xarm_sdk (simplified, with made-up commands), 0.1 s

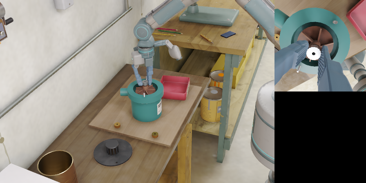R 614 141 182, -1 0 -100, -71 -70 0, 25. Base. Camera -58 1294 1017, 45 -70 -55, -86 -50 -6
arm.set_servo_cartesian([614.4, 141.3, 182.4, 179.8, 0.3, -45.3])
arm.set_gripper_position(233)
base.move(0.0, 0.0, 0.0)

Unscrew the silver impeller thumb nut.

arm.set_servo_cartesian([620.7, 138.0, 182.0, 179.8, 0.4, -15.3])
arm.set_gripper_position(0)
base.move(-0.1, 0.0, 0.0)
